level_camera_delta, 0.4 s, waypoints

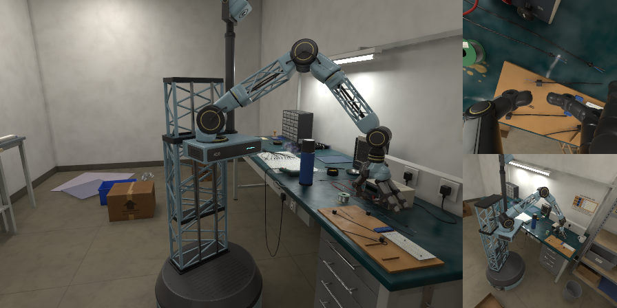R 592 470 1036, 1 100 0, 54 0 -84, 24, tips 0 -25 158, 30 124 157, 0 22 160, -30 122 159. Base. Camera 548, 0 25 97, 100 0 0

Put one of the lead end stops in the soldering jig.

R500515500500500500501t500500500i500500501m500500500r500503497
